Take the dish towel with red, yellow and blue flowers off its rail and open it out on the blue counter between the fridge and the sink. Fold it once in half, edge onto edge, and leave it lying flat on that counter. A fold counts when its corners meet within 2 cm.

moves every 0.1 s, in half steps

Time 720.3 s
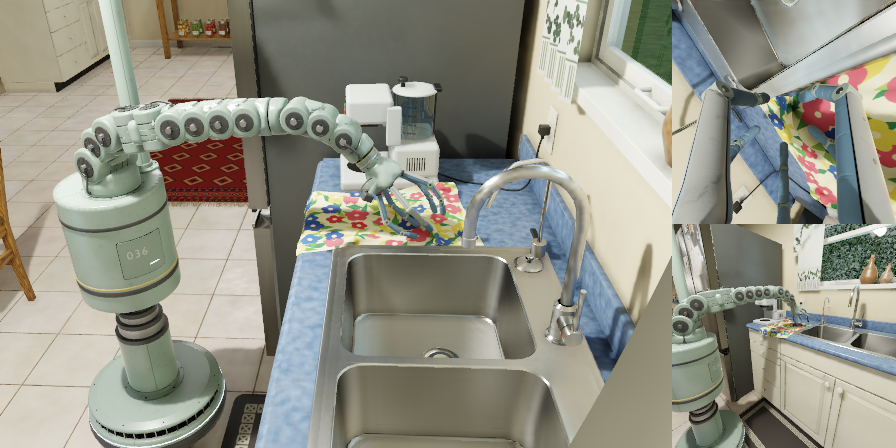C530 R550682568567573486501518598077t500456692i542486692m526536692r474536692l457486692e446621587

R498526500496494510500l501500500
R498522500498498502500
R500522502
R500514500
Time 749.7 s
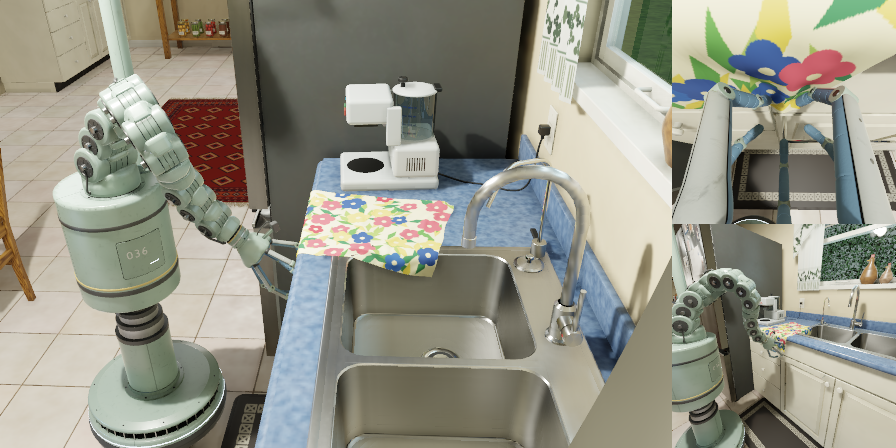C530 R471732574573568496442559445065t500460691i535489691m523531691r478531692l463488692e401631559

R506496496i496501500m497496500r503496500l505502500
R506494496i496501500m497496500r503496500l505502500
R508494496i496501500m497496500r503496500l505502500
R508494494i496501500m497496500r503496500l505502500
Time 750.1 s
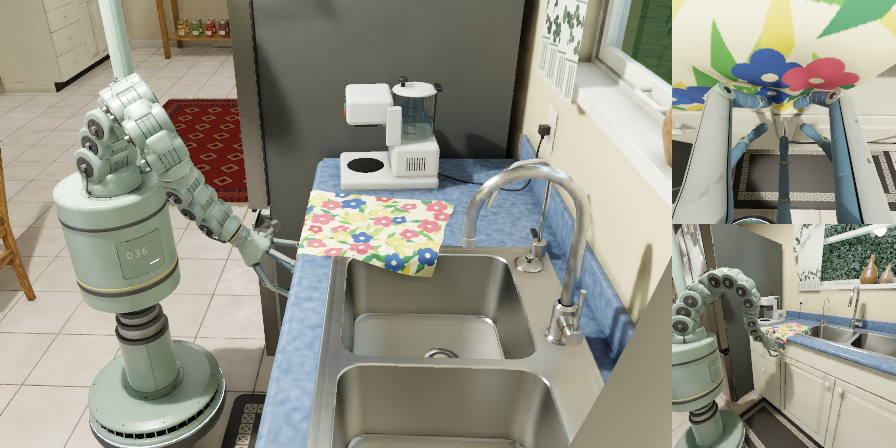C530 R472731574573569497442559444055t500463690i530490691m519526691r481525692l470490691e401630559

R508494494i496501500m497496500r503496500l505502500
R508492494i496501500m497496500r503496500l505502500
R508492492i496501500m497496500r503496500l505502500
R510492492i496501500m497496500r503496500l505502500
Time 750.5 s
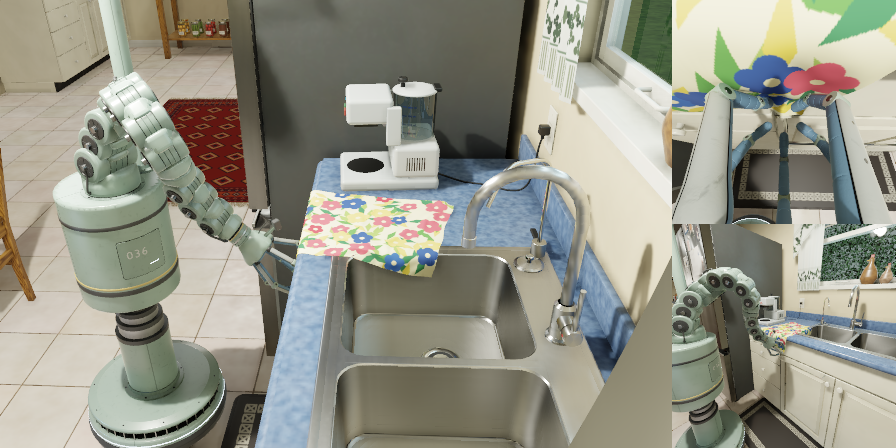C530 R472731575573569497442559444045t500465690i525492691m515521691r485520692l477492691e401629559

R510492492i496501500m497496500r503496500l505502500
R510492490i496501500m497496500r503496500l505502500
R510490490i496501500m497496500r503496500l505502500
R512490491i496501500m497496500r503496500l505502500
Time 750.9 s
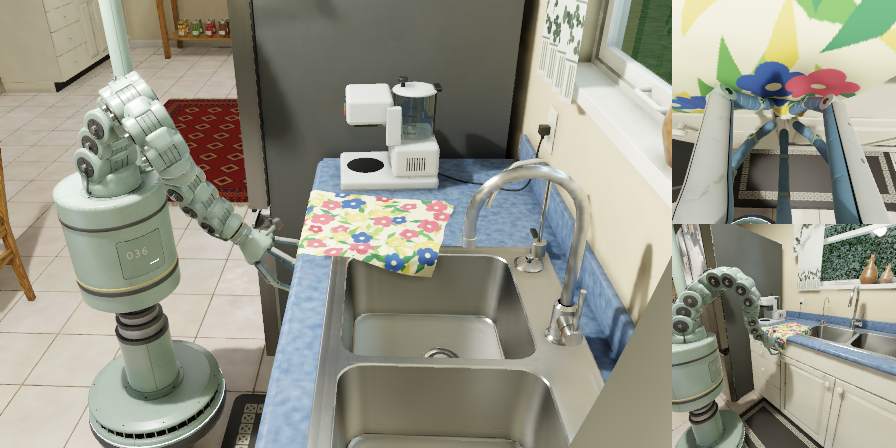C530 R473730575572569497442559444035t500467689i520493691m511515691r489515692l483495691e402628559

R512490491i496501500m497496500r503496500l505502500
R513490489i496501500m497496500r503496500l505502500
R515490489i496501500m497496500r503496500l505502500
R515488489i496501500m497496500r503496500l505502500
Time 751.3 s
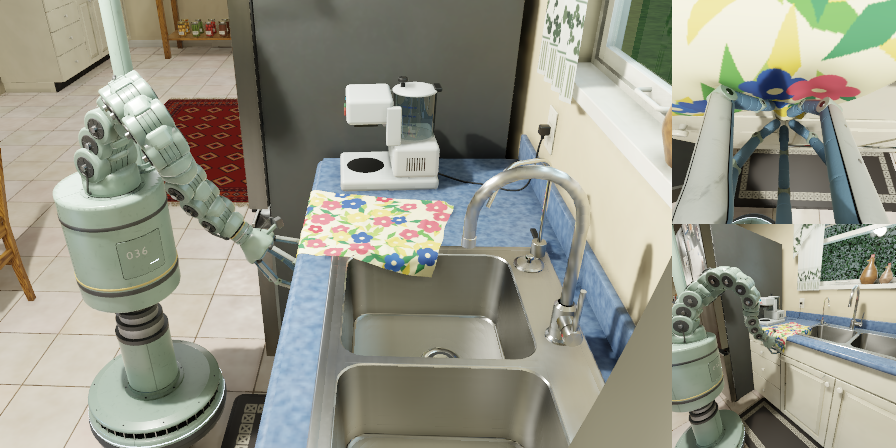C530 R473729575572569498442559444025t500469689i515495691m507510691r493510692l490497692e402628560

R515488487i496501501m497496500r503496500l505502500
R515488487i496501500m497496500r503496500l505502500
R517488487i495502500m497496500r503495500l505502500
R517488485i495502500m497496500r504495499l506502499
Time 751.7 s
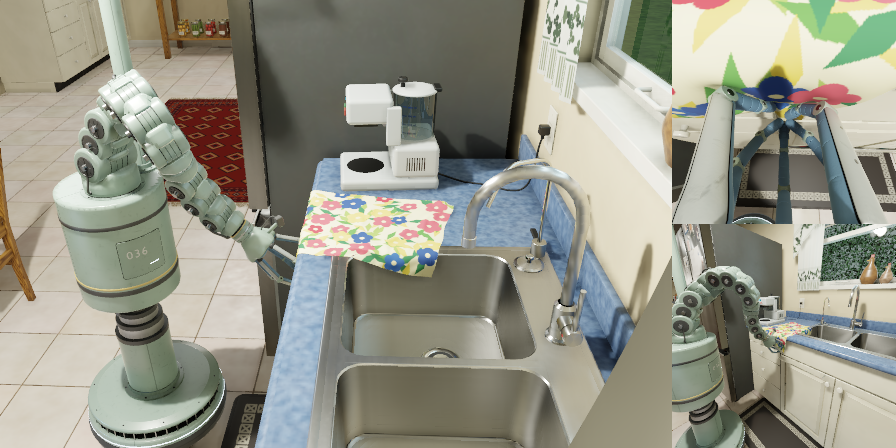C530 R474729576572569498442559443018t500472688i510497692m505507692r495507693l494498693e402627560

R517488485i495502500m496495499r505494499l507502499
Ri494502500m496494499r505493499l507502499
Ri494502499m495494499r506492498l507502499
R511490482i493502499m495493499
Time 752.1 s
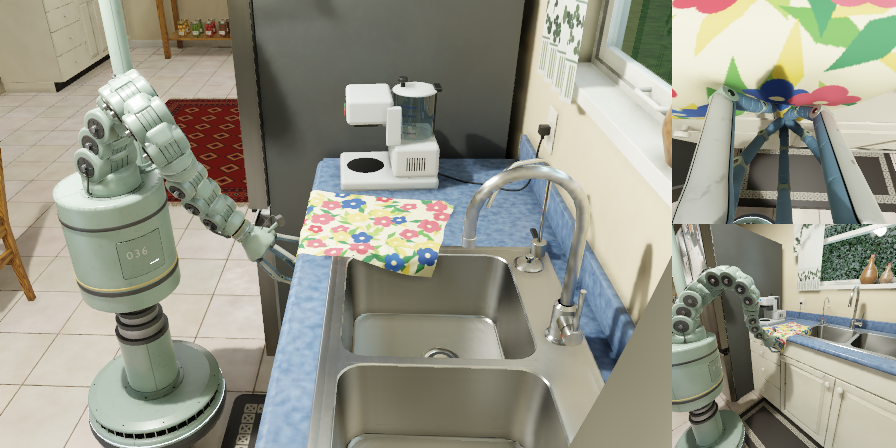C530 R474728576572569498442559443016t500472688i508497693m504506694r495507695l495499694e402626560

R497490484498506500500i492503499m495493498
R487490485i491503498
R491492488t500498502i491503496m493491495r507490495l510503495
R498498494502504500500t500516497i475508486m483476485r518476485l527509485
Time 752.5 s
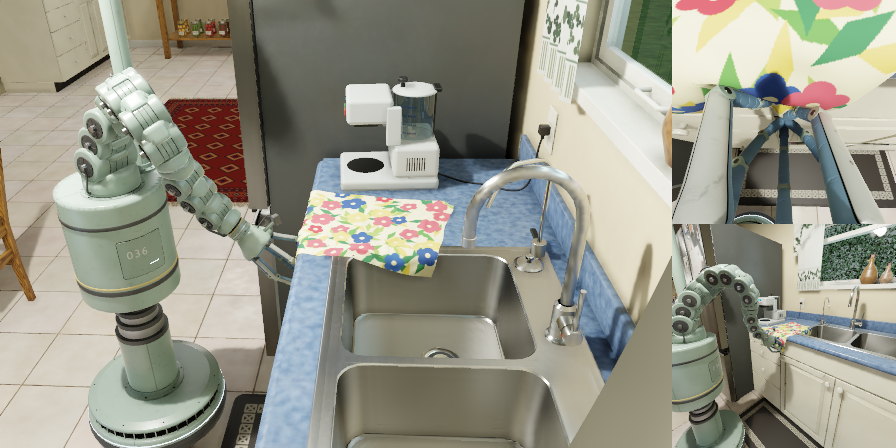C530 R472727574572569496441558443022t500463691i507498694m504505694r495507695l496499694e401625560

Rt500530491i460513475m474464473r527463473l541513474
Rt500535488i454515469m470458467r531458467l547515468
Rt500522491i453515468r531457466
Rt500509498i451516469m470458467r531457467
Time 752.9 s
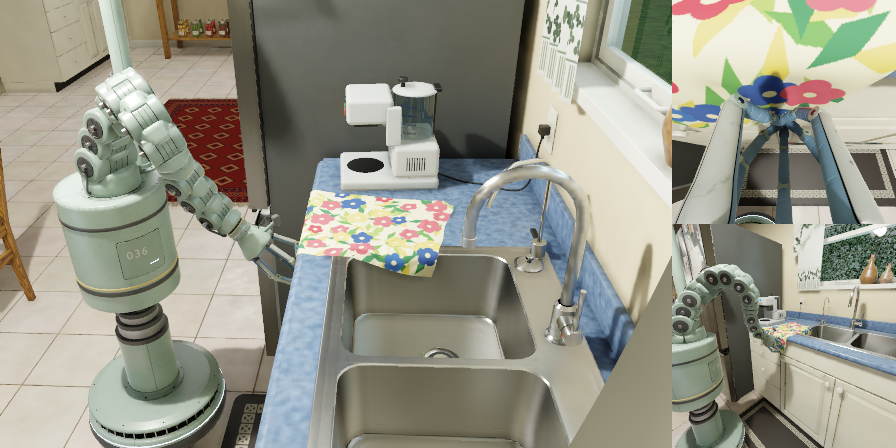C530 R472727574572570496440558445000t500494682i505498692m503504694r496505694l498499692e400625560

Rt500484510i494502499m496494498r505493498l504501499
Rt500486510
Rt500491506i493502498
Rt500503501
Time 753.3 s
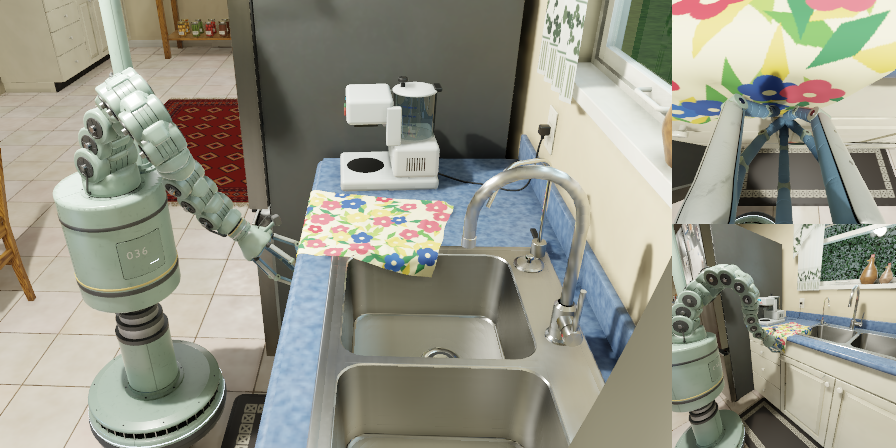C530 R472727574572570496440558445011t500481691i507498695m504506695r495507696l497499694e401625560

Ri496501497m498497497r503496497l501500498
Rt500513498i498501497m504506499r496506499l493498499
Rt500514497i497501497
Rt500514496i495502496m504506499r496506499l493498499
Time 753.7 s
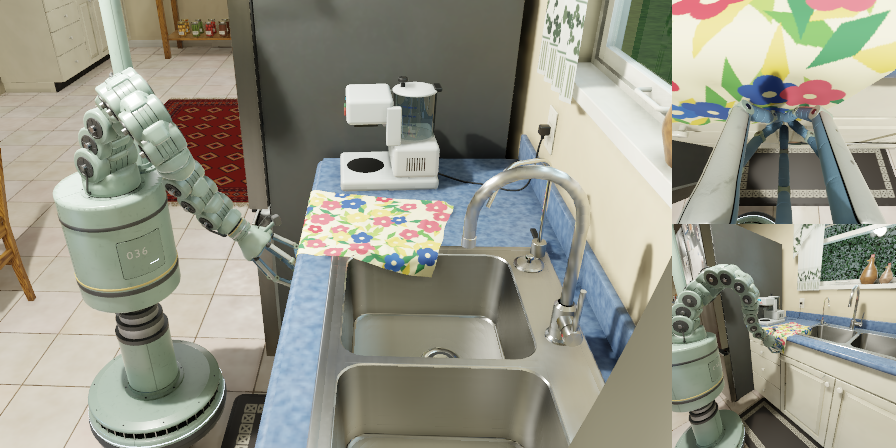C530 R472727574572570496440558445012t500492691i506498692m508511694r491512694l491497692e401625560

Ri495502496m504506499r496506499l493498499
Ri494502496m504506499r496506499l493498499
Rt500509497i493502496m504506499r496506499l492497500
Ri492502495m503505499r497504498l491497500
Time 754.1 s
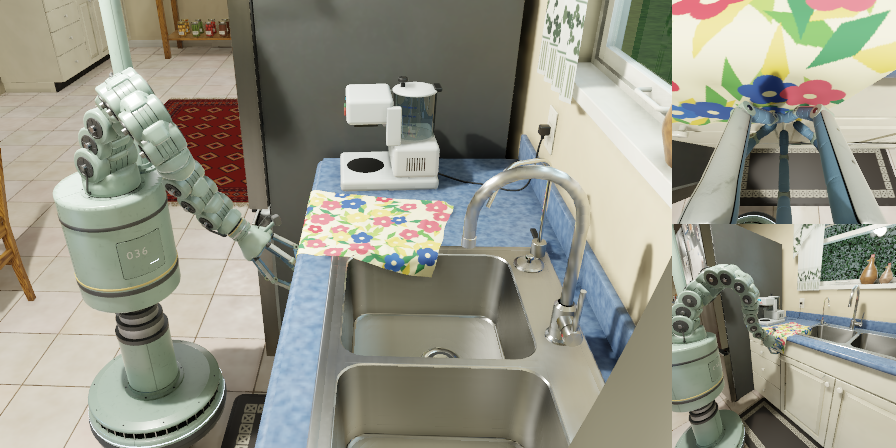C530 R472727574572570496440558445023t500493691i505498691m513518692r486519693l482494691e401625560

Rl493498500
hold
hold
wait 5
R484502501490490506500t500494500i510497502m495493500r505493500l508503500
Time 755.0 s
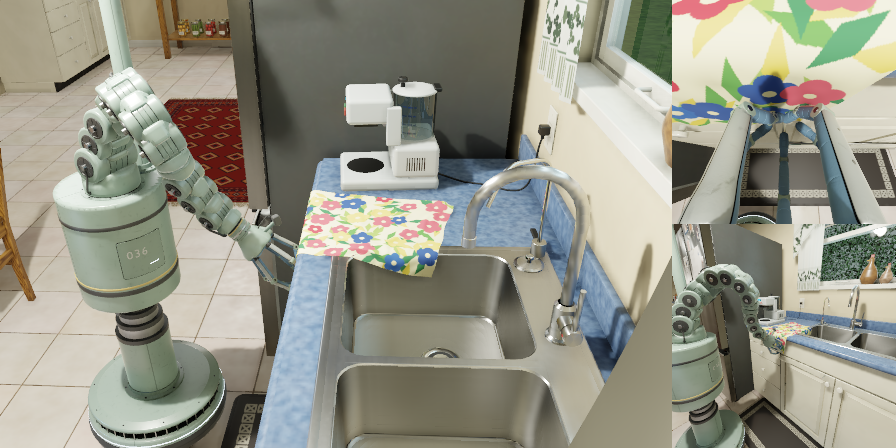C530 R472727574572570496440558445026t500493691i505498690m515520692r485521691l476492691e401625560

R466506502482480509500t500485501i516495502m498498500r502497500l503501500
R462508502477476511500t500481501i519494502m503504500r498503500l496499500
R468506500477476513500t500481500i518494500m508511499r492510500l487496500
R480504501475474511500t500483500i517495500m510513500r490513500l484495500
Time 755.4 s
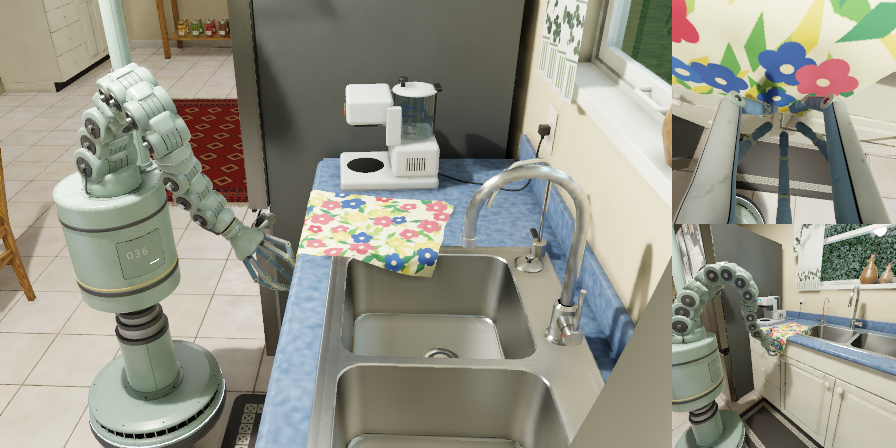C530 R464729574567574496447544428043t500472692i526492692m516522692r484522691l474492691e403621563

R490502500476474507500t500483500i516495500m510514500r490514500l484495500
R494502500478474503500i512496500m507510500r493510500l488496500
R494500500478474501500t500494500l494498500
R494500500476472501500
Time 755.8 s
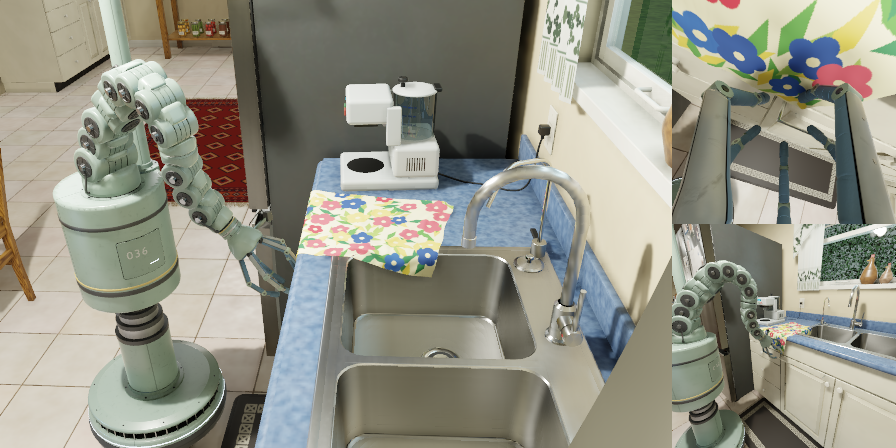C530 R462729574566575496461530413077t500455692i543486692m526536692r474536691l458486691e407618568

R498502500476474503500
R498500500476474503500
R498500500476474501500
R496500500476474501500
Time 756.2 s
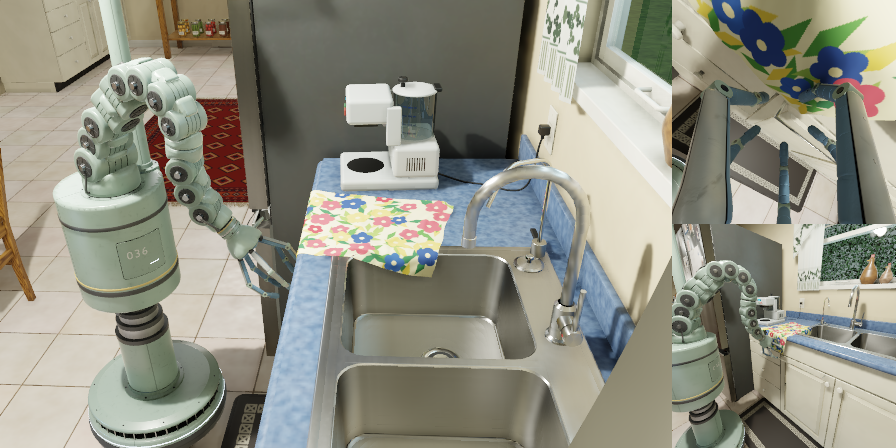C530 R462729574565576496479513403078t500455692i543486692m527537691r474536691l458486691e411617574

R496502502478474501500
R498502502478474501500
R500502500476474501500
R502502500478476499500e522514549
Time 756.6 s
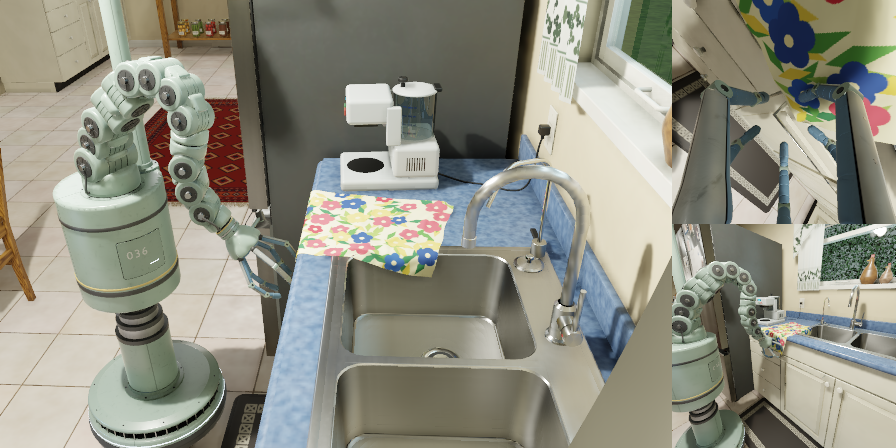C530 R462729574566575496498496400078t500455692i543486692m527537691r474536691l458486691e414618581

R502504500478478497500
R514504499480482491500
R528504497485486485500
R528508497489488485500
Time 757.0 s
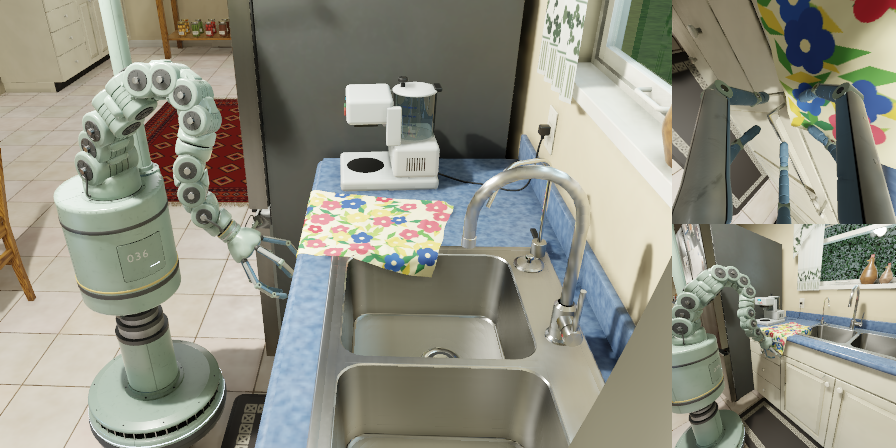C530 R465730574570571495511482402078t500455692i543486692m527537691r474536691l458486691e417624589

R526504499491490486500
R522502499495496488500
R518504499496500490500
R512506499498500492500
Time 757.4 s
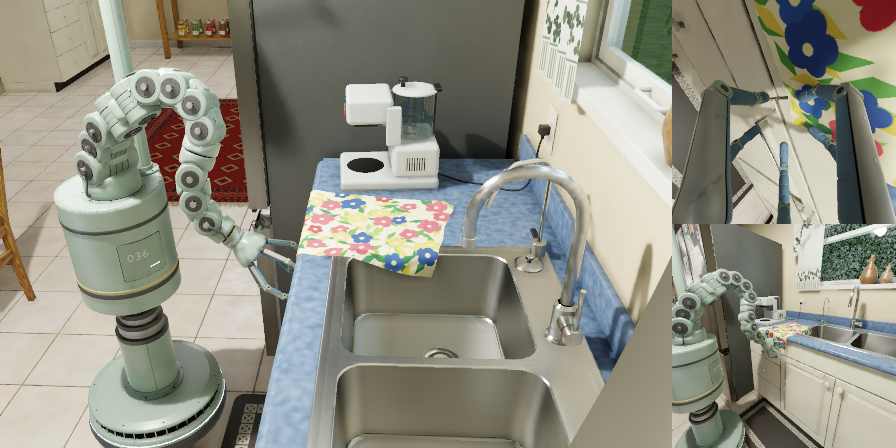C530 R470731574576564495514476404078t500455692i543486692m527537691r474536691l458486691e419630589

R510504498500500492500
hold
hold
hold
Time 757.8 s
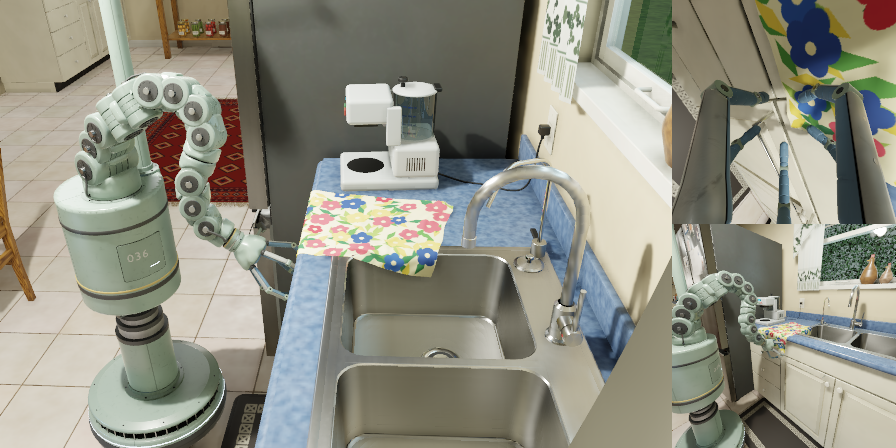C530 R471731574579562495513476404076t500455692i542486691m526535691r474536691l458486691e419632588

hold
Rm502502501
R504498498t500503500i498501501m499499501r502498500l503501500
R506496498t500505500i496501500m497497500r503496500l505502500
R508496498t500505500i495502500m497496500r503496500
R508496496t500505500i495502500m497496500r503496500l505502500
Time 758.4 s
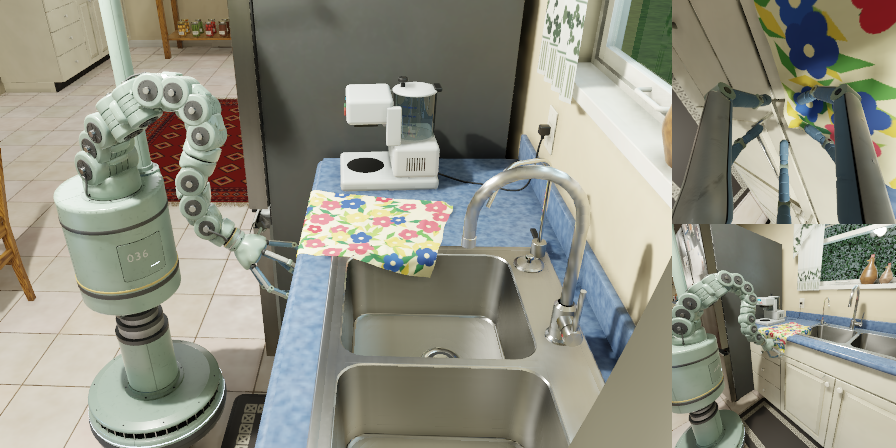C530 R472731574579562496514476404067t500460692i539487691m523531691r477532692l462488692e419632589

R508494496t500506500m497496500r503496500l505502500
R508494494t500506500i496501500m497496500r503496500l505502500
R508494494500502500500t500506500i496501500m497496500r503496500l505502500
R508494492t500506500i496501500m497496500r503496500l505502500
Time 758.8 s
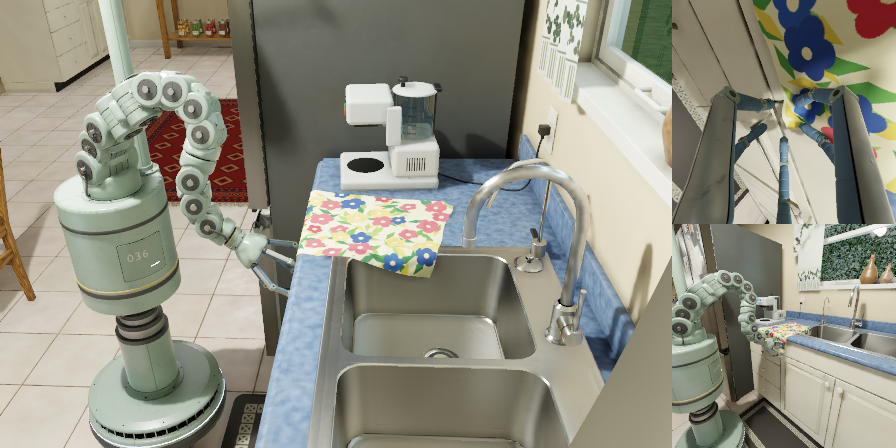C530 R472730575578562496515475404053t500468692i536488691m519526691r480527691l469490692e419631589

R510492492t500506500i496501500m497496500r503496500l505502500
R510492492t500506500i496501500m497496500r503496500l505502500
R510492492t500506500i496501500m497496500r503496500l505502500
R510492490t500506500i496501501m497496500r503496500l505502500
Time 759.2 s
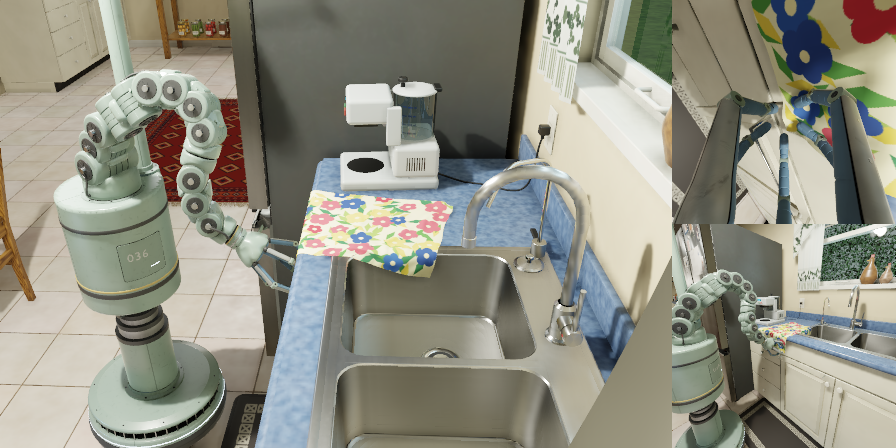C530 R473729575578562496515475404038t500477692i533489691m515521691r484522691l475492691e419630589

R510490490t500505500m497496500r503496500l505502500
R511490488t500505500i496501501m497496500r503496500l505502500
R513490489t500505500i495502500m497496500r503496500l505502500
R513490487t500505500i495502500m497496500r503496500l505502500
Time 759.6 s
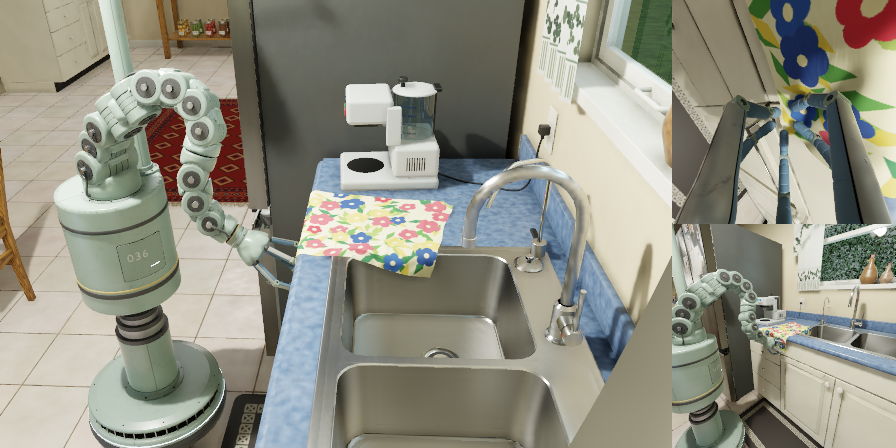C530 R474728574579562496514475404025t500484692i525492690m511516691r488517691l482494692e419629589

R510494494t500505500i497501501m497496500r503496500l505502500
R508494498t500505500i498501501m497496500r503496500l505502500
R508496498t500505500i498501501m497496500r503496500l505502500
R506496498t500505500i498501501m497496500r503496500l505502500
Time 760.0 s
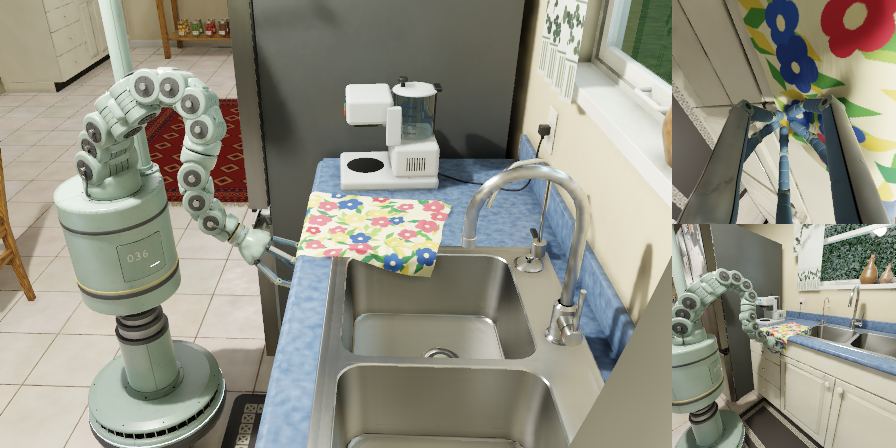C530 R475727574579562495514475404012t500490692i517495690m508511691r492511692l489496692e419628589

R506496498t500505500i499500502m497496500r503496500l505502500
R506496498t500506500i499500502m497496500r503496500l505502500
R506496500t500506500i498500502m497496500r503496500l506502500
R506496500t500507499i498501501m497496500r503496500l507502499
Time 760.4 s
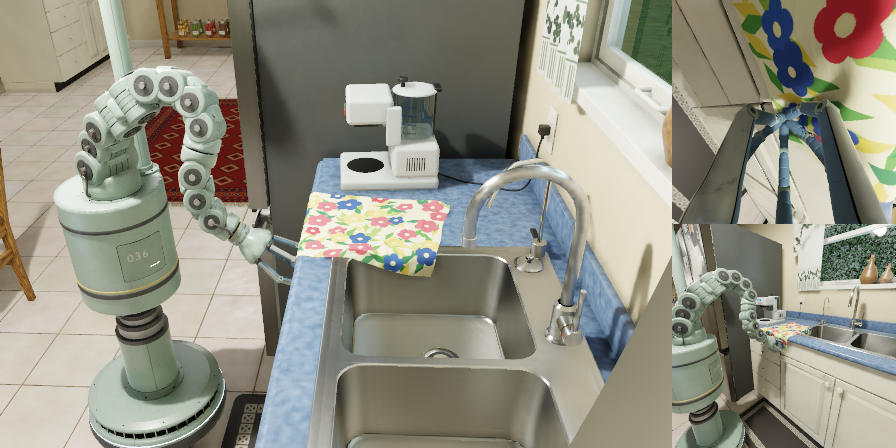C530 R475726573579562495513475404003t500495693i512496691m505507692r494508692l491497693e419627589

R506496500t500507499i498501501m497495500r504495500l508503499
R508496498i497501500m496495499r504494499l509503498
R508496498i496501501m495494499r505493499l510503498
Ri496501500m495493499r506492498
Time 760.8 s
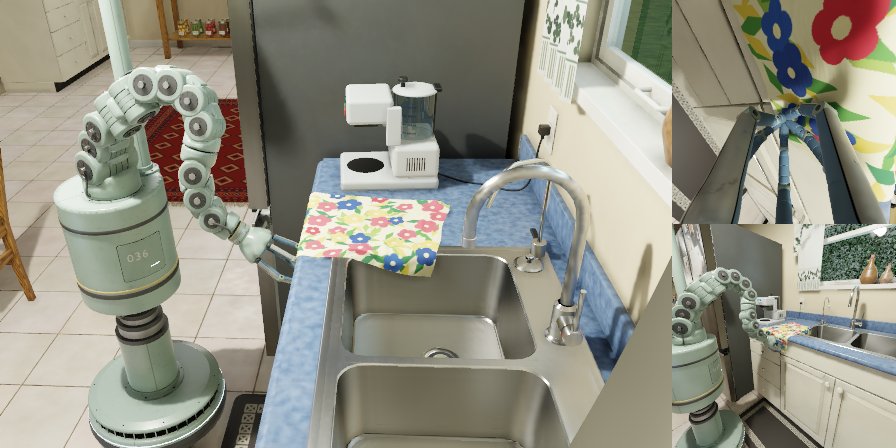C530 R475726573578562495514476404001t500496694i511497692m504506694r495507694l492497695e419626589

Ri495502500
Ri493502499
Rm496495497
Rt500513494i488504494m490486492r511485492l518506491
Rt500524488i472509486m480472482r521472482l535511481
Rt500535480i458514475m471461470r529460469l548516469
Rt500535479i456514472m470459467r531458466l551516466
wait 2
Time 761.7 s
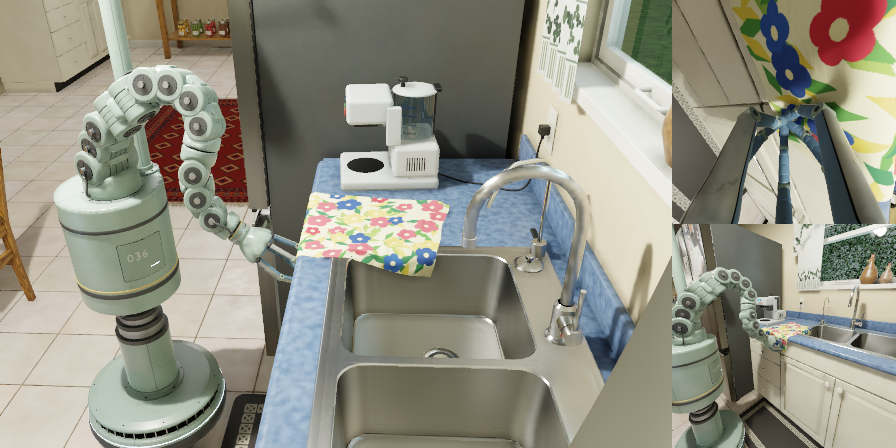C530 R475725573578562495513476404000t500499692i509497692m503505693r496505694l494498694e419626589

R490496502500500508500
R472494501501500514500
R460494502501500518500
R460496502501502518500
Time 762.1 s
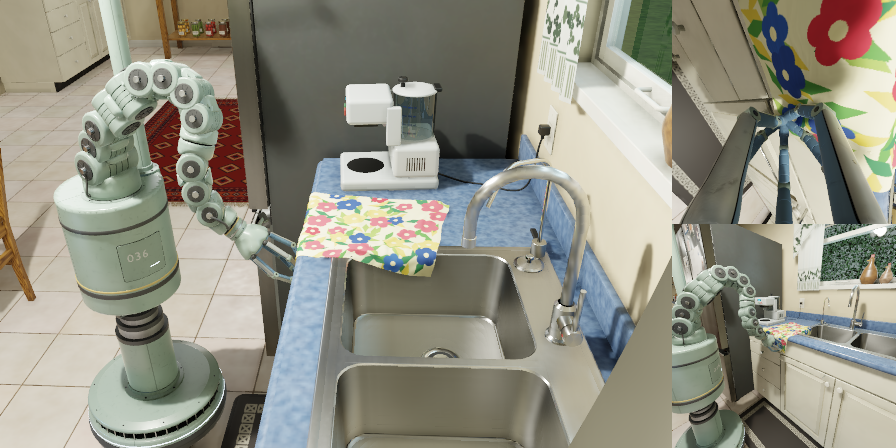C530 R470725574573568496515477404000t500499692i509497692m504505693r496505694l494498694e417621590

R474498503501500512500
R490500502500500506500
R498500498
hold
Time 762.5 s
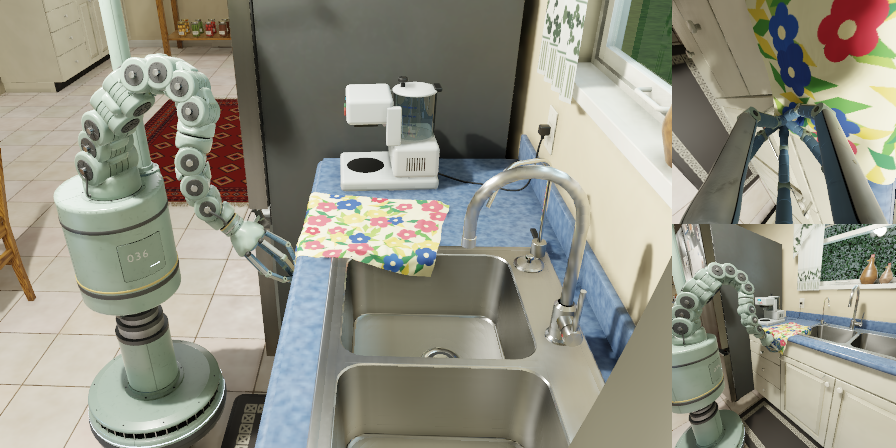C530 R466725574569572495516478404000t500499692i509497692m504505693r496505694l494498694e416618590

hold
hold
hold
R500500500
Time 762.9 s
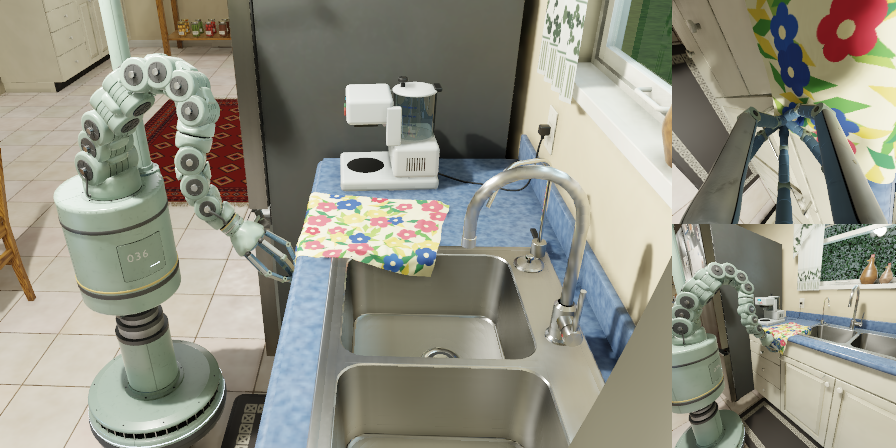C530 R466725574569572495516478404000t500499692i509497692m504505693r496505694l494498694e416618590

hold
hold
Rt500493498i489503495m498498497r497505499l496499499
Rr496506499l493498499
Rt500493498l493498499
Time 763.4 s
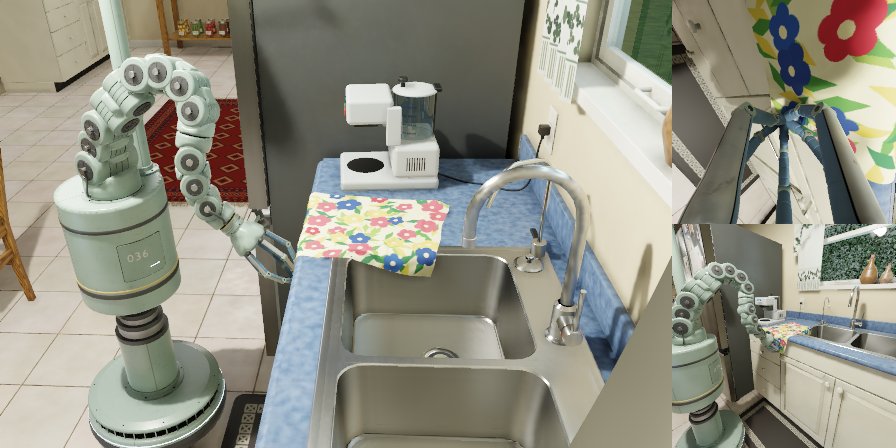C530 R466725574569572495516478404003t500495689i509497691m504506692r493509693l489496693e416618590

Rt500489501m496494496r496506499l493498499
Rt500487502m496494496r496506499l493498499
Rt500486502r496506498l493498498
Rt500490501i490503495m495493495r495507499l493498499
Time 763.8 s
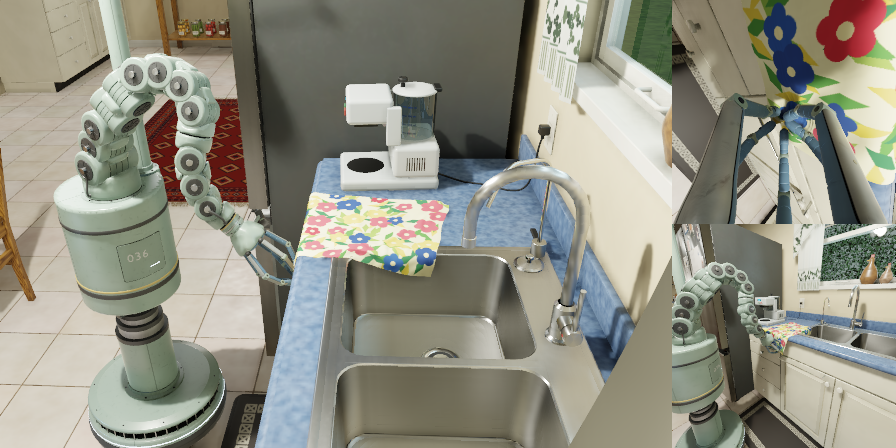C530 R466725574569572495516478404019t500479691i508497691m504506691r488516691l481494691e416618590

Rr496505500l495498500
Rm495493495
hold
hold
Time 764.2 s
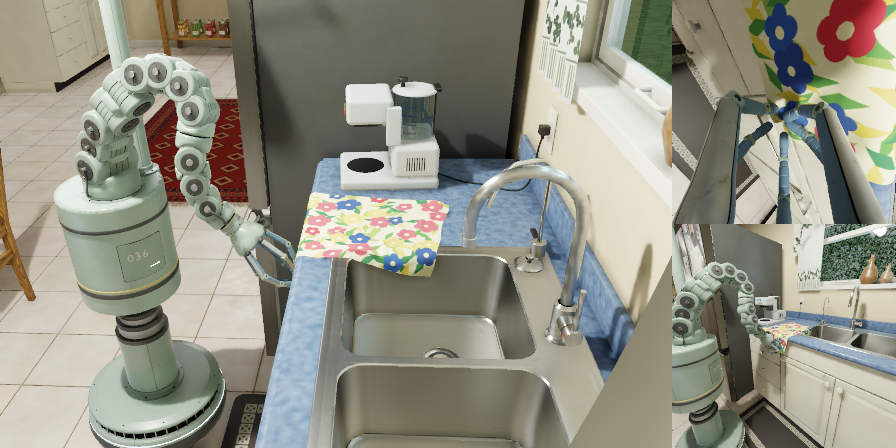C530 R466725574569572495516478404025t500475691i508497690m504506690r485520691l477492692e416618590

hold
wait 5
R487478515501502512500
R473454529503506522500
R470436535503508524500e458396532
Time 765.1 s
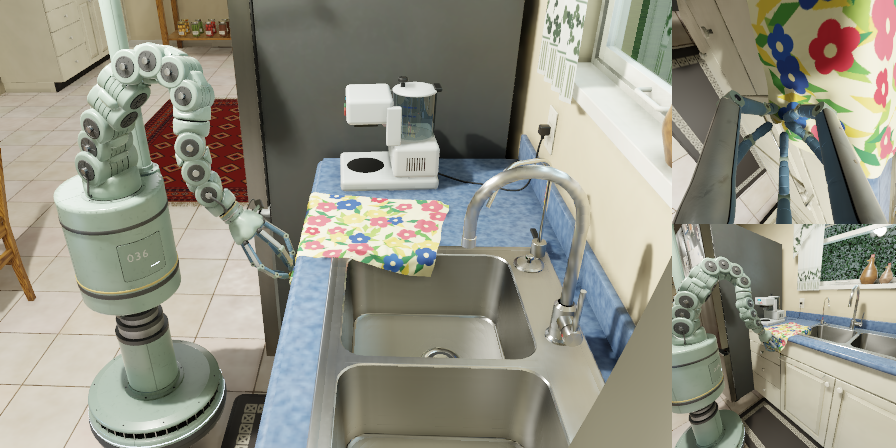C530 R462719577562578494516481403025t500475691i508497690m504506690r485520691l477492692e413609593

R473432531503508524500e449398522
R477422529503508520500
R479410527501508518500
R483402525501510516500
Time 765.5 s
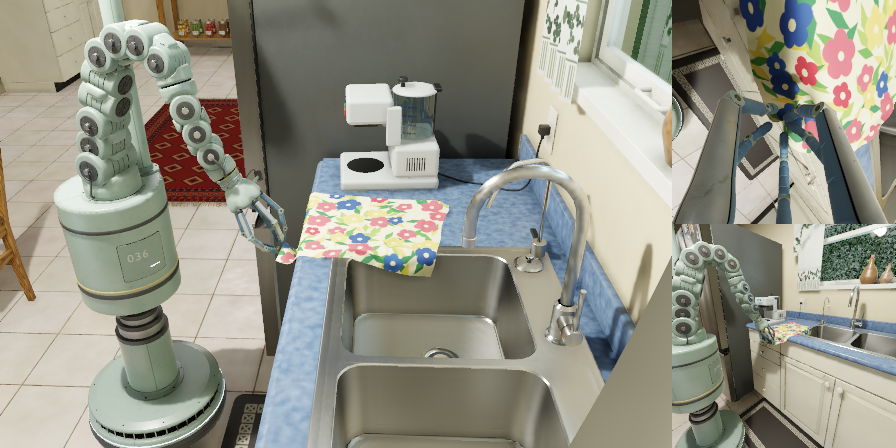C530 R457702583551585492512483402025t500475691i508497690m504506690r485520691l477492692e401589596

R489398522503510514500
R497400512503510512500
R506404508502508510500
R520402507502506506500
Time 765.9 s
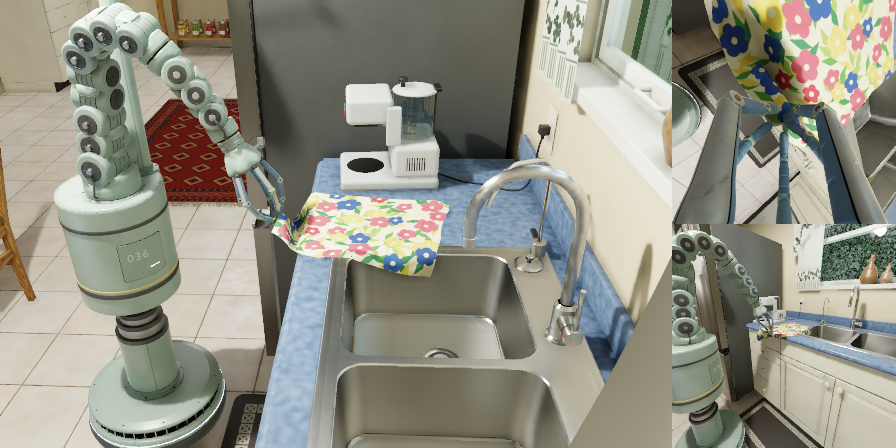C530 R457682586545589490507486401025t500475691i508498690m504506690r485520691l477492692e387574595

R528404509502506506500
R540410508500506504500e498468502
R549418512500506502500e514476507
R558428507500506498500e526482511
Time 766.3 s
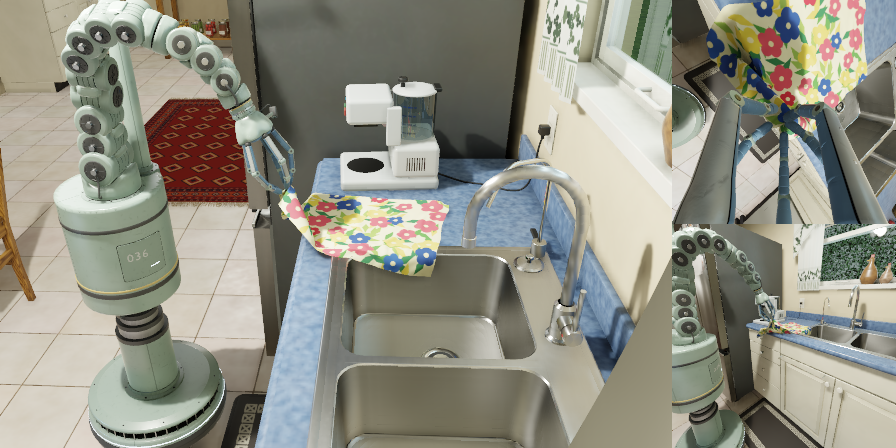C530 R465663587543590489503487401025t500475691i508498690m504506691r485520691l477492692e385567595

R568438503498504496500e533490514
R580450500496502494500
R584460498496502492500
R556476499
